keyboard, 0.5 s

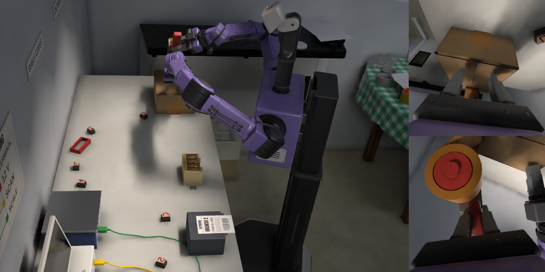R -74 832 1887, -90 40 19, 9 59 -80, 26. L -64 989 1813, -2 82 57, -99 4 -10, 56. Base. Camera 1971, 4 57 82, 100 -7 0

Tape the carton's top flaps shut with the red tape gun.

R> d5 f6 s46 i3 j1 x26 L> a35 r3 s5 i10 e8 l14 x47
